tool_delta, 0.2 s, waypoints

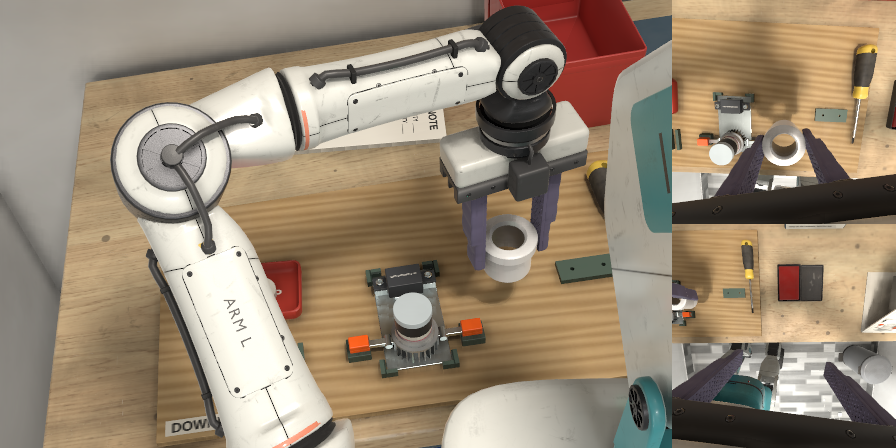R 368 608 494, 0 100 0, 100 0 -6, 128. L 100 757 583, 0 100 0, 96 0 29, 59. Camera 871, -8 77 64, 99 11 0

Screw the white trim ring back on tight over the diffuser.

R500500500500500500500 L498486479501500477490
